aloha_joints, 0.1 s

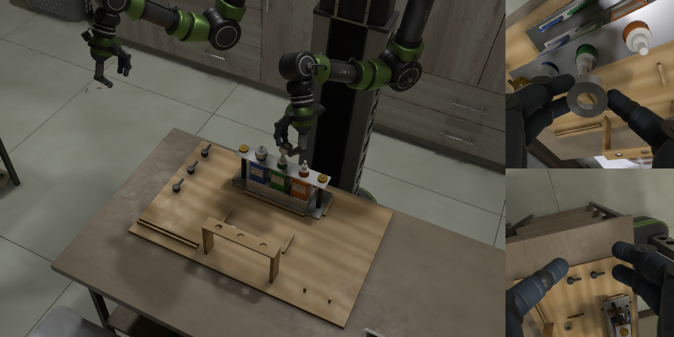R joints 37 18 108 16 -98 154, 478 -500 323, -14 1 -99, -99 9 14, 39, tips 0 -28 145, 12 28 147, -12 28 146. L joints -39 -2 116 -35 -105 -91, 417 14 230, 10 -21 -97, 53 84 -12, 27, tips 0 22 144, 12 -21 146, -12 -22 146. Torso joints 785. Base. Camera 1427 415 1298, -61 -31 -73, -46 89 1
[-0.673, -0.038, 2.028, -0.616, -1.825, -1.589, 0.21, 0.000, 0.022, 0.144, 0.012, -0.021, 0.146, -0.012, -0.022, 0.146, 0.653, 0.315, 1.889, 0.285, -1.709, 2.690, 0.31, 0.000, -0.028, 0.145, 0.012, 0.028, 0.147, -0.012, 0.028, 0.146, 0.785, 0.000, 0.000, 0.000]

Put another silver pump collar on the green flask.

[-0.741, 0.048, 1.894, -0.689, -1.859, -1.789, 0.09, 0.000, 0.005, 0.138, 0.012, -0.004, 0.140, -0.012, -0.005, 0.140, 0.653, 0.315, 1.890, 0.285, -1.710, 2.690, 0.31, 0.000, -0.029, 0.145, 0.012, 0.028, 0.147, -0.012, 0.028, 0.146, 0.785, 0.000, 0.000, 0.000]
